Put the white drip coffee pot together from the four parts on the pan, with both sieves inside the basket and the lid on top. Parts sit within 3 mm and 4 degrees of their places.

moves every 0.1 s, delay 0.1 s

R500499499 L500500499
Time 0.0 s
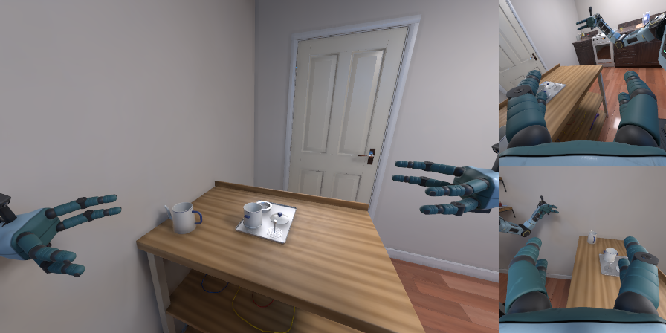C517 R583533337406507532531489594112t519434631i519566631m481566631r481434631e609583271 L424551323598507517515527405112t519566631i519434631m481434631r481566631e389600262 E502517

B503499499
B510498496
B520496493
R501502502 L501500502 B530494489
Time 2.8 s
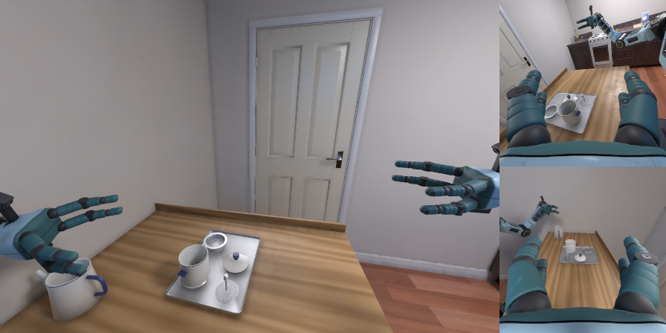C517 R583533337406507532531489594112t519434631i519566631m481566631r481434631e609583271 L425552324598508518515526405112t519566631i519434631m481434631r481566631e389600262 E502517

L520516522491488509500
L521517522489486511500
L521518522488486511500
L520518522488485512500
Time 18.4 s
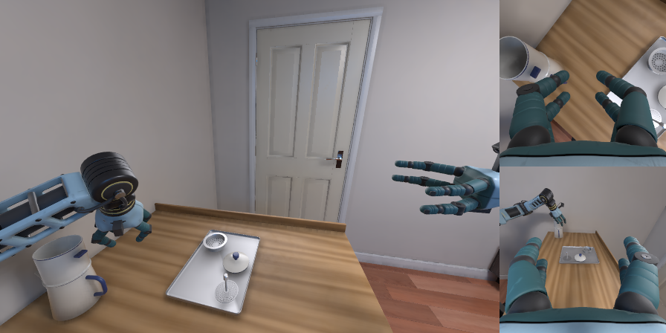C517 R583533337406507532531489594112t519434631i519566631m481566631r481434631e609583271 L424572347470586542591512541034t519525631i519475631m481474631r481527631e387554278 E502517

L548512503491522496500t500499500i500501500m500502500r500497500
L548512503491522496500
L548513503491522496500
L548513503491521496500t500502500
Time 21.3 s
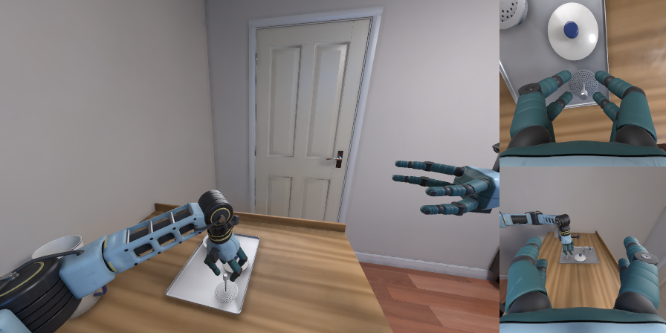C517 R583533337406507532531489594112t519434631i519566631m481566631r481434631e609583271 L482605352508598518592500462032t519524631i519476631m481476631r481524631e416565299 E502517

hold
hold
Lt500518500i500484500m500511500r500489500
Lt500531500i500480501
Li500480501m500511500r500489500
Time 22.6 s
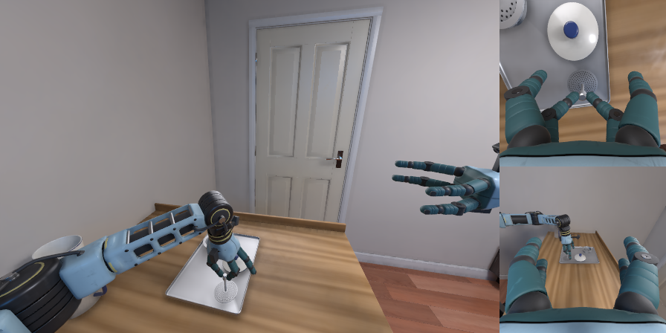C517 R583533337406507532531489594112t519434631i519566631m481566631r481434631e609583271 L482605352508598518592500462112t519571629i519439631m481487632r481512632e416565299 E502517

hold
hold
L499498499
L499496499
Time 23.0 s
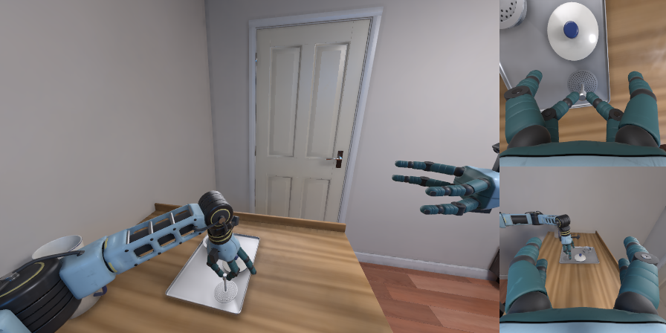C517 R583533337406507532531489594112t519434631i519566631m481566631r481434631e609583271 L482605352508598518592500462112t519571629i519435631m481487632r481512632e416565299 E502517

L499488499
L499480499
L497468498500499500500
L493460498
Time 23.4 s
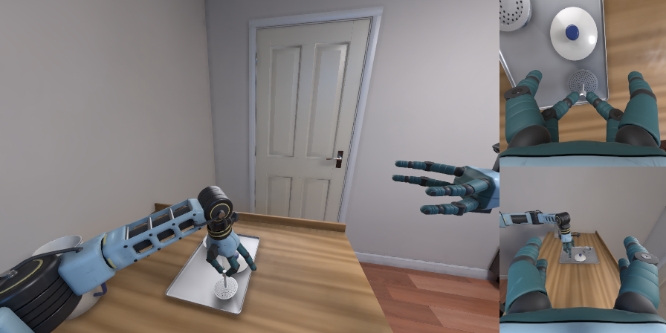C517 R583533337406507532531489594112t519434631i519566631m481566631r481434631e609583271 L482601352508598518592500462112t519571629i519435631m481487632r481512632e416564299 E502517

L487458498500497500500
L482463498500496500500
L484476498500496500500
hold
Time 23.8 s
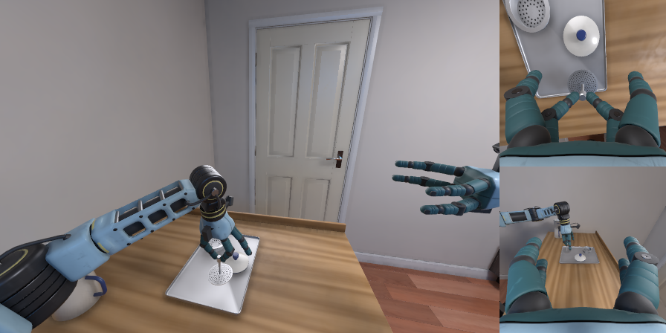C517 R583533337406507532531489594112t519434631i519566631m481566631r481434631e609583271 L478588352507598518594500465112t519571629i519435631m481487632r481512632e415558299 E502517

hold
hold
hold
L485486498500498500500
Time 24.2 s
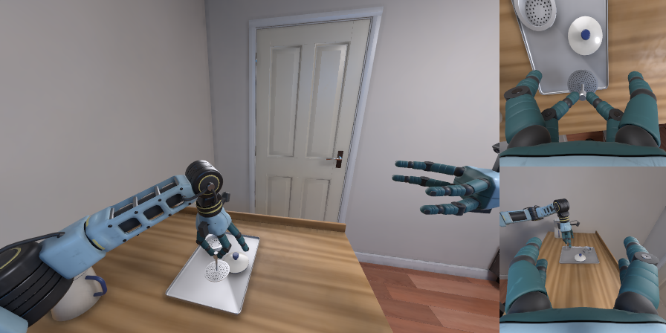C517 R583533337406507532531489594112t519434631i519566631m481566631r481434631e609583271 L477586352507598518594500466112t519571629i519435631m481487632r481512632e415557299 E502517

L470473497500496500500
L455463496500492500500e477480487
L449461496500489500500e474475483
L445462496500487500500e473470479
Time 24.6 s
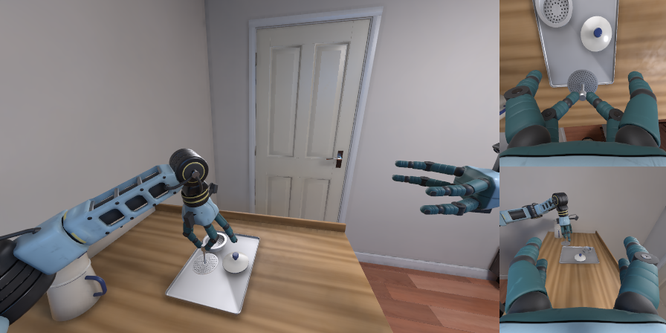C517 R583533337406507532531489594112t519434631i519566631m481566631r481434631e609583271 L467577351506598519596500472112t519571629i519435631m481487632r481512632e410554296 E502517

L444464495500487500500e475475479
L441467495500487501500e476477477
L440469495499487501500e478481477
L439472496499487501500e480482477
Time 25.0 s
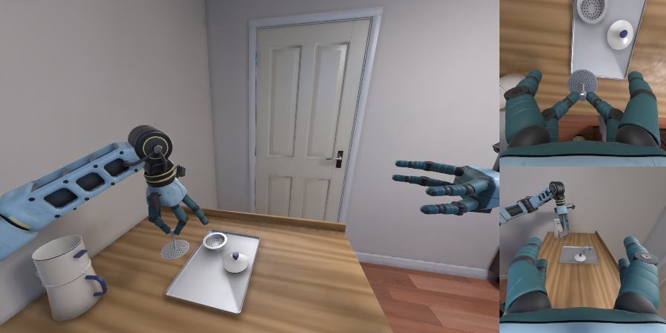C517 R583533337406507532531489594112t519434631i519566631m481566631r481434631e609583271 L445564350502598519599500489112t519571629i519435631m481487632r481512632e399543287 E502517

L438474495500487500500e482487480
L437477495500487500500e483491480
L436479495500487500500e485492480
L436482495500487501500e488491482
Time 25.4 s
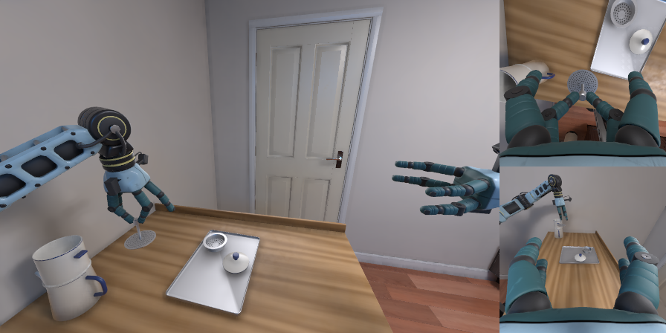C517 R583533337406507532531489594112t519434631i519566631m481566631r481434631e609583271 L424556349500598519600499504112t519571630i519435631m481487632r481512632e392539279 E502517

L436484496500486501500
L435487495500486501500
L435489496500487501500
L436493495500488501500
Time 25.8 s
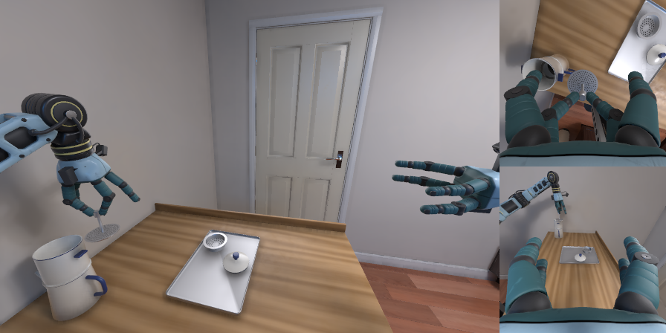C517 R583533337406507532531489594112t519434631i519566631m481566631r481434631e609583271 L404551348498598519598499518112t519571630i519435631m481487632r481512632e389538275 E502517

L439497496500489501500
L447502496
L457506497500496502500
L471510497
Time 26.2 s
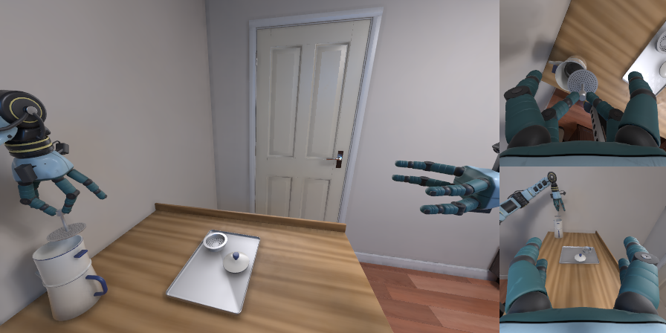C517 R583533337406507532531489594112t519434631i519566631m481566631r481434631e610583271 L384550347496598518596499529112t519571630i519435631m481487632r481512632e387538272 E502517

L484512498
L493509499
hold
hold
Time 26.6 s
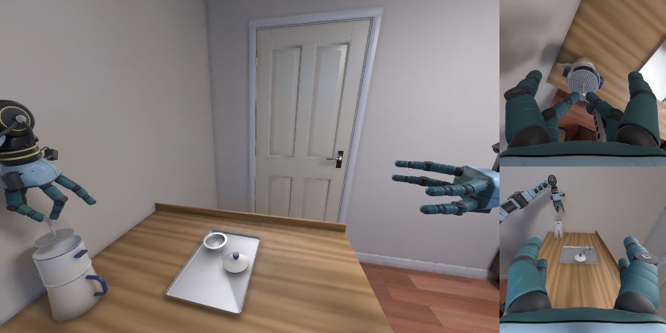C517 R583533337406507532531489594112t519434631i519566631m481566631r481434631e610583271 L378554346494598518595500530112t519571630i519435631m481487632r481512632e386540271 E502517

hold
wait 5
L501500498
hold
hold
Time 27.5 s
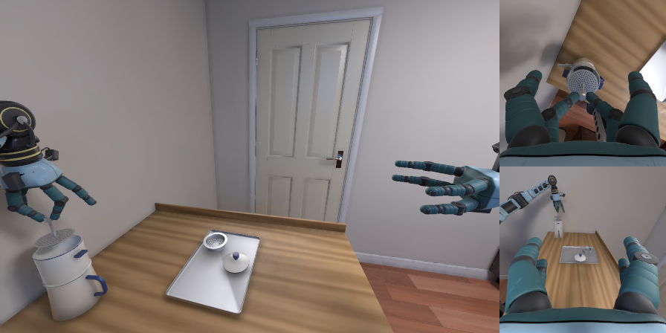C517 R583533337406507532531489594112t519434631i519566631m481566631r481434631e610583271 L378554346494598518595500530112t519571630i519435631m481487632r481512632e385540271 E502517

hold
L501506498500499499500
L502513498
L502524498
L501531498
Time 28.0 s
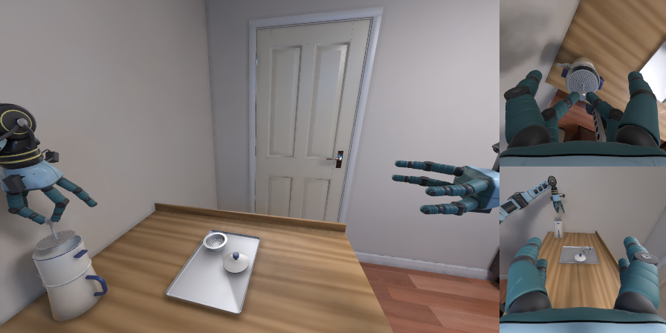C517 R583533337406507532531489594112t519434631i519566631m481566631r481434631e610583271 L379557346494598518595500531112t519571630i519435631m481487632r481512632e384542270 E502517

L500535499
L500536499
L500534499
L501531498
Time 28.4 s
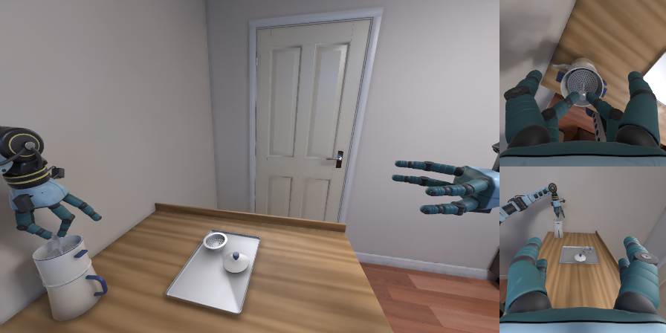C517 R583533337406507532531489594112t519434631i519566631m481566631r481434631e610583271 L379569346494598518595500531112t519571630i519435631m481487632r481512632e380548266 E502517

L501526498
L501521498
L500515498
L500510499
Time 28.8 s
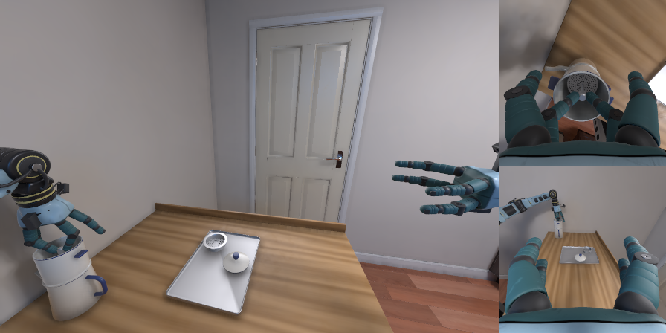C517 R583533337406507532531489594112t519434631i519566631m481566631r481434631e610583271 L379578346494598518595500531112t519571630i519435631m481487632r481512632e379551264 E502517

hold
L500502499
hold
hold
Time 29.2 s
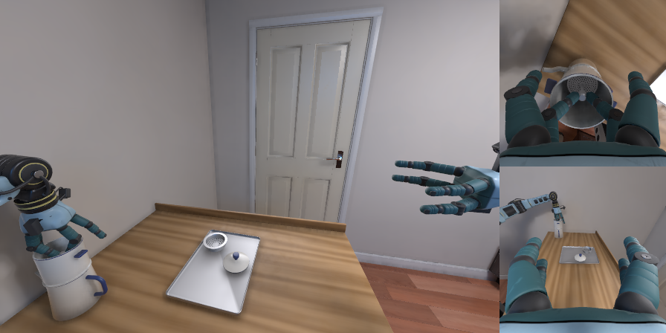C517 R583533337406507532531489594112t519434631i519566631m481566631r481434631e610583271 L379580346494598518595500531112t519571630i519435631m481487632r481512632e378552264 E502517

hold
Li500494499m500495500r500508500
Lm500492500r500510500
Lm500490500r500509499
Li500499499m500491500r500510499
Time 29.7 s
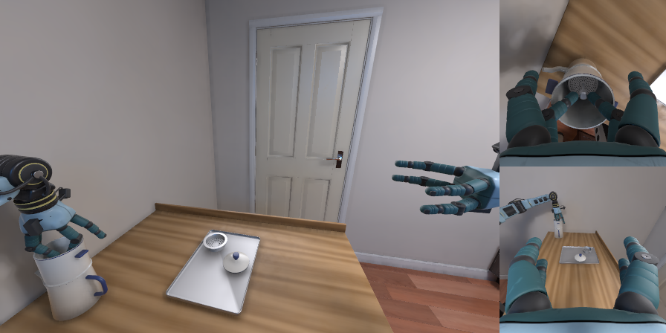C517 R583533337406507532531489594112t519434631i519566631m481566631r481434631e610583271 L379580346495598518595500531112t519571630i519429630m481484631r481516631e378552264 E502517

Lm500491501r500510500
Lm500493503r500511503
hold
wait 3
L500496499
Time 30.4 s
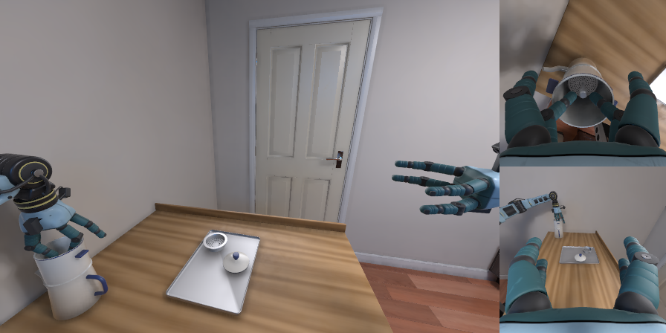C517 R583533337406507532531489594112t519434631i519566631m481566631r481434631e610583271 L379580346495598518595500531112t519571630i519430629m481483632r481519631e378552264 E502517

L500489499
L500479499e504490504
L501471498m500506498r500491499
L501470498m500506498r500490499
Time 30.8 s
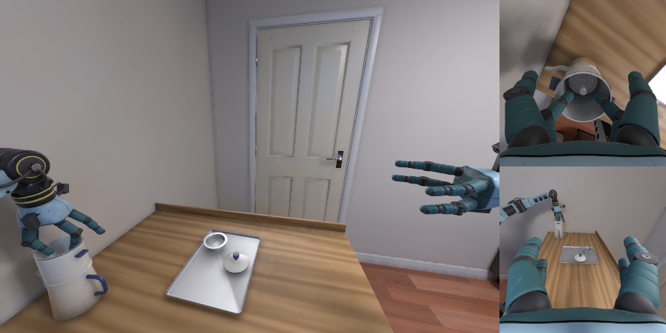C517 R583533337406507532531489594112t519434631i519566631m481566631r481434631e610583271 L379576346495598518595500531112t519571630i519430629m481478633r481525632e379551265 E502517

L500475499r500493499
L500485499m500501499
L500493499
hold
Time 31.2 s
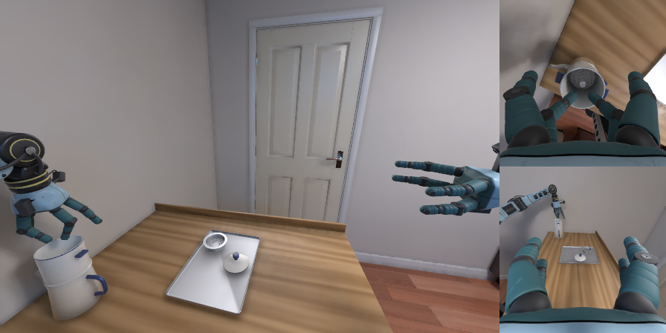C517 R583533337406507532531489594112t519434631i519566631m481566631r481434631e610583271 L379568346495598518595500531112t519571630i519430629m481484631r481517631e381547267 E502517

hold
hold
L508492503501501500500t500490502i500509502m500455500r500545500
L518485509502502500500t500492502i500508502m500454500r500546500
L532481516506504500500t500494501
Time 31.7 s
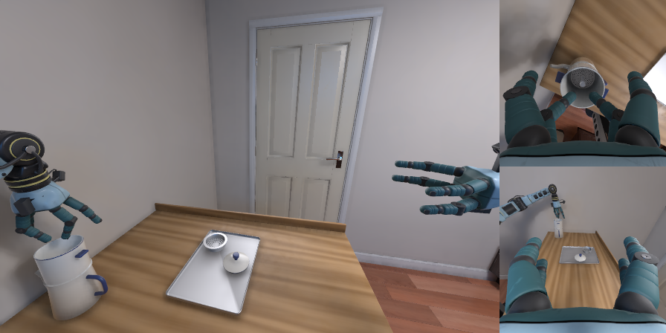C517 R583533337406507532531489594112t519434631i519566631m481566631r481434631e610583271 L379568346495598518595500531112t519568630i519431630m481475633r481525634e381547267 E502517

L544483522509506500500
L553490526513508501500
L558497528514510501500
L559506528515511501500
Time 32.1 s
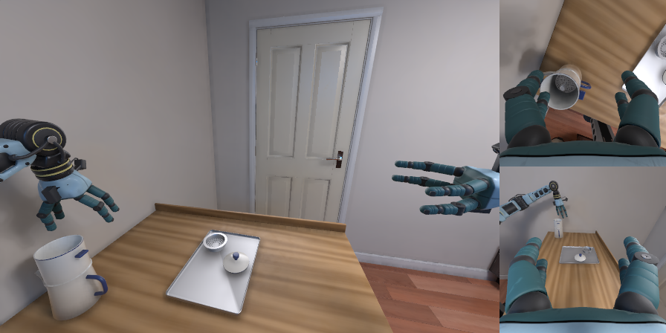C517 R583533337406507532531489594112t519434631i519566631m481566631r481434631e610583271 L392562354495596527597498525109t519562631i519437631m481438632r481561632e384544271 E502517

L559513528515511500500e505504508
L559518527516511500500e505505509
L558522527516511500500e506506510
L557525526516511500500
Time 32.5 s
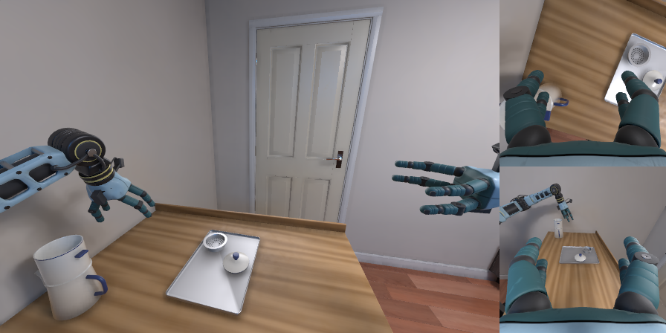C517 R583533337406507532531489594112t519434631i519566631m481566631r481434631e610583271 L413565364498590544599496512109t519562631i519437631m481438631r481562632e386545275 E502517

L556528526515511500500
L555531526515511500500
L554533526515511500500
L552535525516512500500
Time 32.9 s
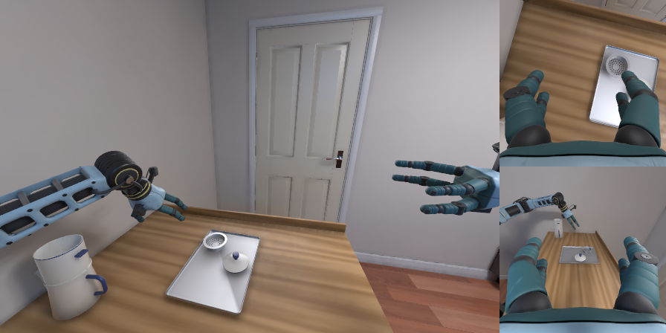C517 R583533337406507532531489594112t519434631i519566631m481566631r481434631e609582271 L432574374504581559600496499109t519562631i519437631m481438631r481562632e389548279 E502517

L551536525516512500500
L549537524515511500500
L546537523513509500500
L539534520510507500500
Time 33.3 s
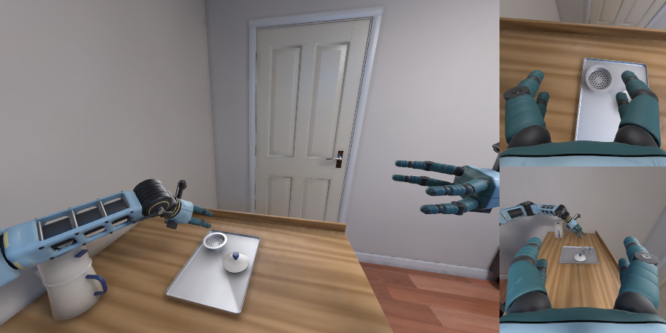C517 R583533337406507532531489594112t519434631i519566631m481566631r481434631e609583271 L450586384512570571599498485109t519562631i519437631m481438631r481562632e394553286 E502517

L532531517e522511517
L521526512
L512520509
L505513504
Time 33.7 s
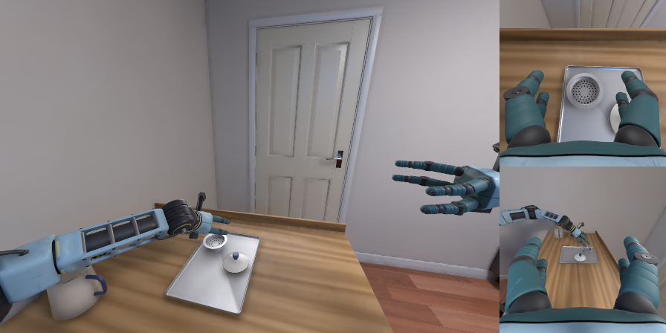C517 R583533337406507532532489594112t519434631i519566631m481566631r481434631e609583271 L463596390516564575598500479109t519562631i519437631m481438631r481562632e402557292 E502517

hold
hold
hold
hold
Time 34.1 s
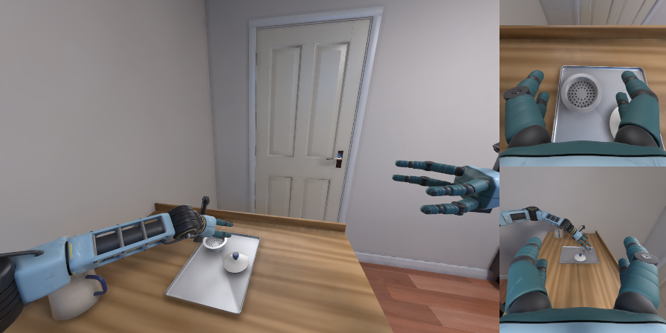C517 R583533337406507532531489594112t519434631i519566631m481566631r481434631e609583271 L464600392516563576598500479109t519562631i519437631m481438631r481562632e404558293 E502517

hold
hold
L497499500
hold
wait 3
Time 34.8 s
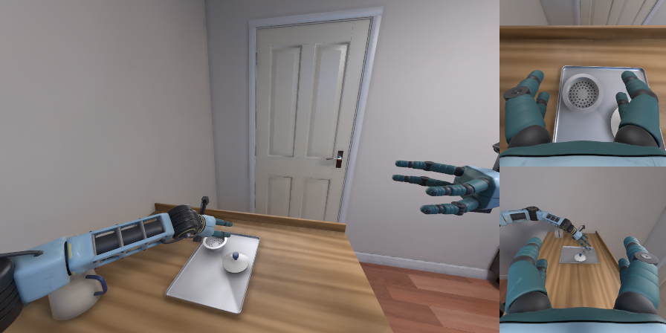C517 R583533337406507532531489594112t519434631i519566631m481566631r481434631e609583271 L463600392516563576598500479109t519562631i519437631m481438631r481562632e403558293 E502517

L500507502
L500515505
L500522508
L499524510501501499500
L500522509
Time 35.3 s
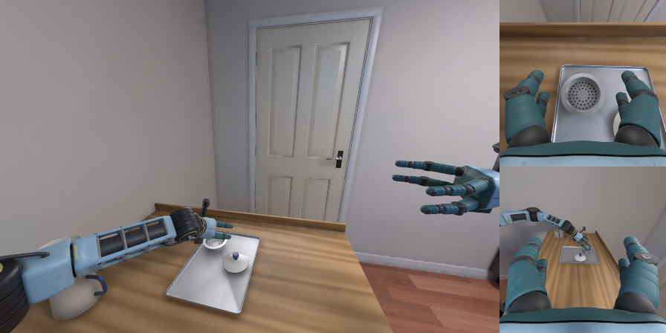C517 R583533337406507532531489594112t519434631i519566631m481566631r481434631e609583271 L464605394516563576598500479109t519562631i519437631m481438631r481562632e405561295 E502517

L500519506
L500514504
L500510502
L500505501
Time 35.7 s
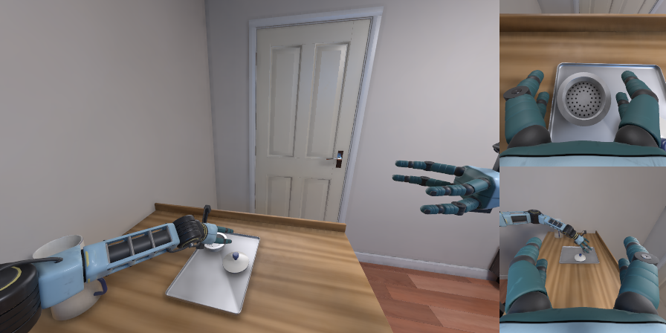C517 R583533337406507532531489594112t519434631i519566631m481566631r481434631e609583271 L464611397517563576598499478109t519562631i519437631m481438631r481562632e407564295 E502517

L500502500
hold
hold
hold
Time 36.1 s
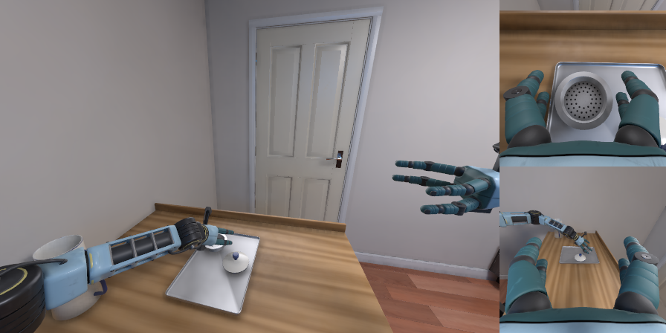C517 R583533337406507532531489594112t519434631i519566631m481566631r481434631e609583271 L464612397518563576598499478109t519562631i519437631m481438631r481562632e408565296 E502517

Lt500488500i500506500m500505500r500495500
hold
Lt500489499i500507500m500506500r500495500
Li500507500m500506500r500494500
Li500508500m500507500r500494500
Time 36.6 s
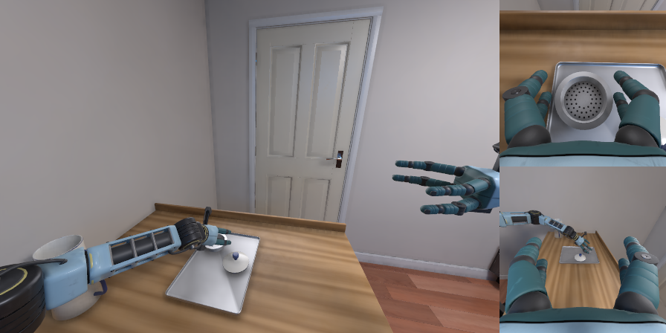C517 R583533337406507532531489594112t519434631i519566631m481566631r481434631e609583271 L464612397518563576598499478091t519550631i519443631m481443631r481557632e408565296 E502517

Lm500507500r500494500
Lr500495499
Lm500507499r500494499
Lm500508499r500493499
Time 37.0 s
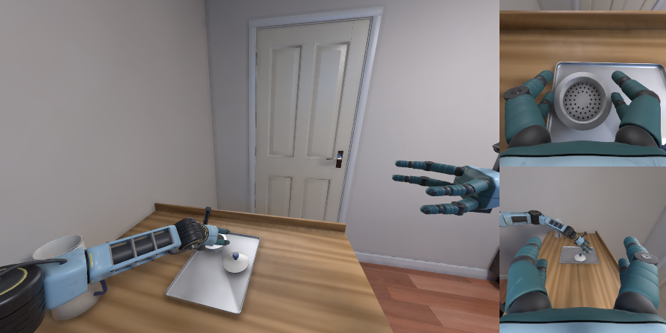C517 R583533337406507532531489594112t519434631i519566631m481566631r481434631e609583271 L464612397518563576598499478082t519548631i519451631m481448631r481553631e408565296 E502517

Lm500509499r500490500
Lm500511500r500486500
Lm500513501r500483501
Lm500515502r500482501
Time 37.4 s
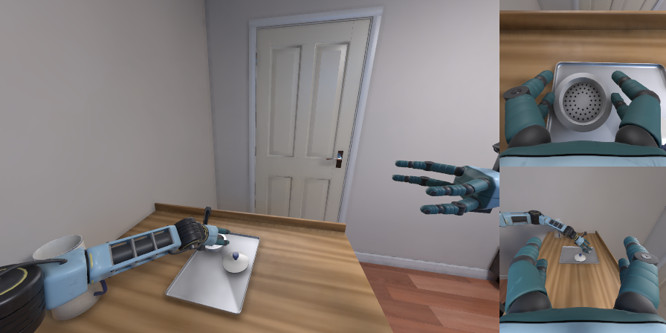C517 R583533337406507532531489594112t519434631i519566631m481566631r481434631e609583271 L464612397518563576598499478081t519548631i519451631m481449630r481552630e408565296 E502517

hold
L499498499
L499495499
L499488499
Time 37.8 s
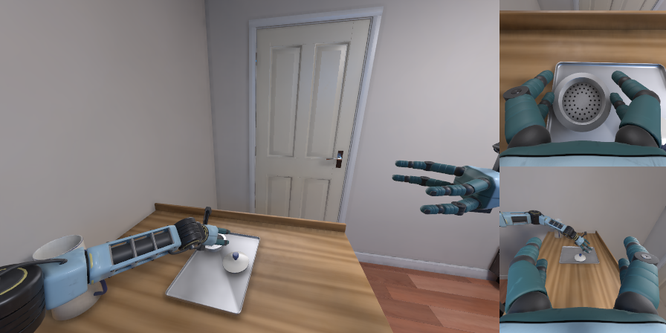C517 R583533337406507532531489594112t519434631i519566631m481566631r481434631e609583271 L464612397518563576598499478081t519548631i519451631m481448630r481550630e408565296 E502517

L499479498
L497468497
L494460494500499500500
L489459490500497500500
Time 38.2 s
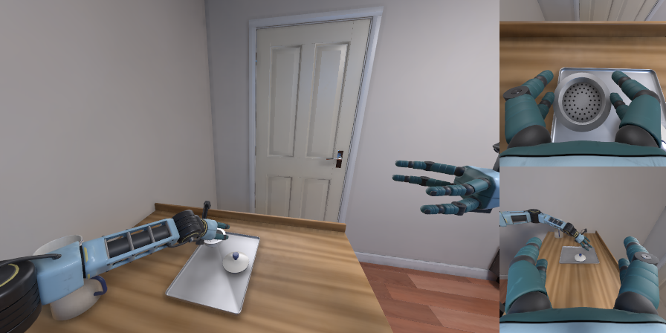C517 R583533336406507532531489594112t519434631i519566631m481566631r481434631e609583271 L464605397517563576598500478081t519548631i519451631m481448630r481550630e407562295 E502517

L485464487500496500500
L487477490
L492488494
hold
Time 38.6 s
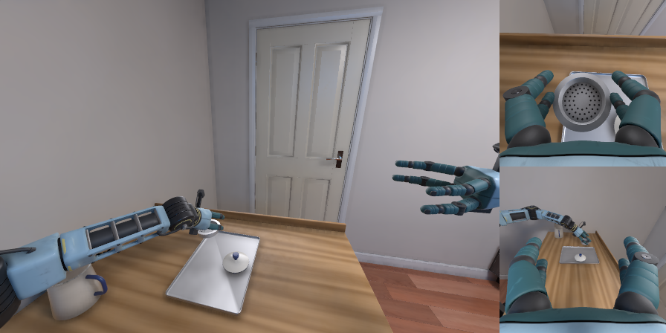C517 R583533337406507532531489594112t519434631i519566631m481566631r481434631e609583271 L460594394515562577598500481081t519548631i519451631m481448630r481550630e403557293 E502517

hold
hold
L487487490500498500500
L475474481500496500500
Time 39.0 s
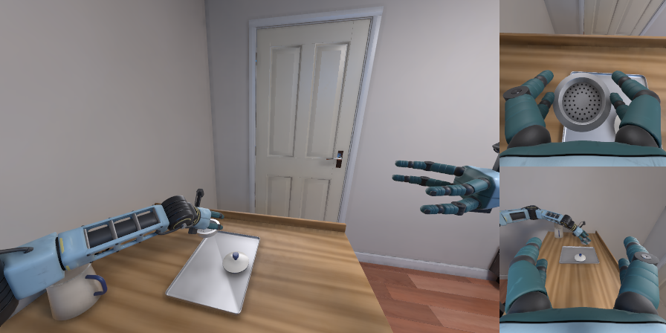C517 R583533337406507532531489594112t519434631i519566631m481566631r481434631e609583270 L459593393514563577598500482081t519548631i519451631m481448630r481550630e401557292 E502517

L464463471500493500500e472485477
L459461466499491500500e471484473
L456462464499489500500
L455464463499489500500
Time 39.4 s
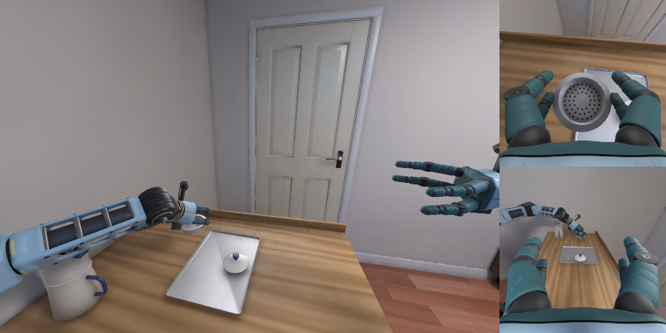C517 R583533336406507532531489594112t519434631i519566631m481566631r481434631e610583271 L448582385508562578599500490081t519548631i519451631m481448630r481550630e394553285 E502517

L454467462499489500500
L453470461499489500500
L452473459499488500500
L450476459499488500500
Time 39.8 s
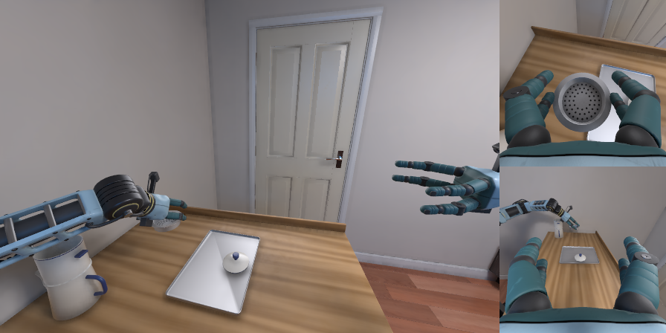C517 R583533337406507532531489594112t519434631i519566631m481566631r481434631e609583271 L432571372498563578600499503081t519548631i519451631m481448630r481550630e384551274 E502517

L450478458499488500500
L449481458498489501500
L448484458498488501500
L448487458498489500500
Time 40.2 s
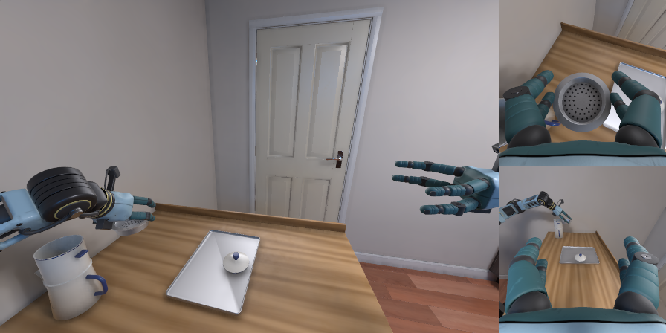C517 R583533337406507532531489594112t519434631i519566631m481566631r481434631e609583271 L414563358488563576599500516081t519548631i519451631m481448630r481550630e377553261 E502517

L448490460499489500500
L450494463499490500500
L454498470
L460501477499496500500
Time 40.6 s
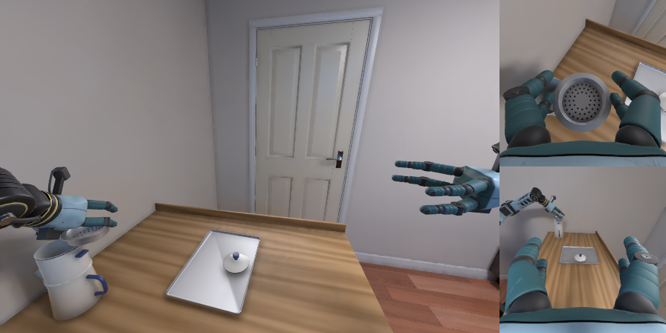C517 R583533337406507532531489594112t519434631i519566631m481566631r481434631e610583271 L397561345479564574596500528081t519548631i519451631m481448630r481550630e372557247 E502517

L469504486
L477505493
L487504497500499501500
hold
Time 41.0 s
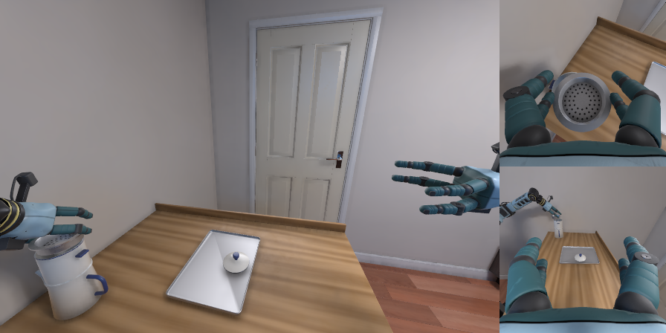C517 R583533337406507532531489594112t519434631i519566631m481566631r481434631e610583271 L386562340477564573595500530081t519548631i519451631m481448630r481550630e371561238 E502517

L499500499
hold
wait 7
L501499498
hold
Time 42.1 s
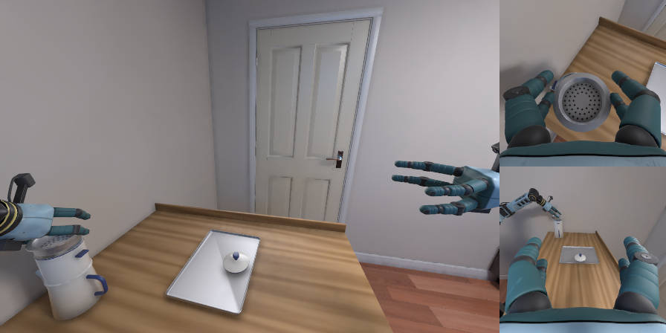C517 R583533337406507532531489594112t519434631i519566631m481566631r481434631e610583271 L386562340476564573595500531081t519548631i519451631m481448630r481550630e371562238 E502517

hold
hold
E502501
E519513
E549532
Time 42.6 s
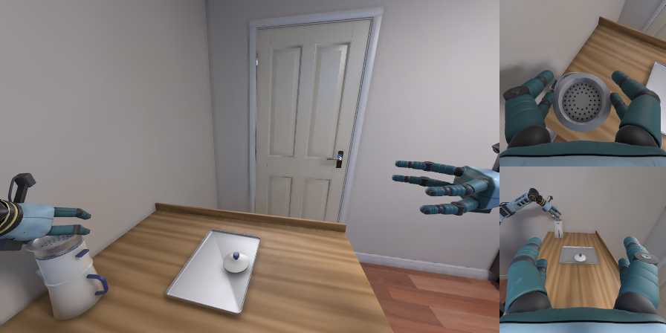C517 R585533336406507534533489594112t519434631i519566631m481566631r481434631e610582269 L387562342477564573596500529081t519548631i519451631m481448630r481550630e371561240 E503517

E582554
E603568
E605569
L500500499 E584556
